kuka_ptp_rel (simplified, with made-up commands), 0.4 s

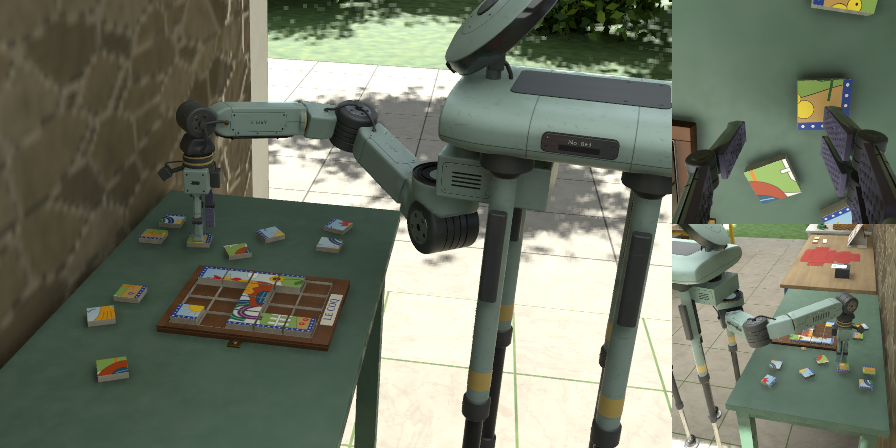R joints 46 105 -82 92 -74 97 30, 754 14 898, -1 0 -100, 30 -95 0, 63. Torso joints 574. Base. Camera -66 1531 1676, 29 -87 -41, -94 -33 2

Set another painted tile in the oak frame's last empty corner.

PTP_REL {A1 0.63, A2 -1.29, A3 -1.25, A4 -4.23, A5 -1.72, A6 -0.25, A7 -6.67}
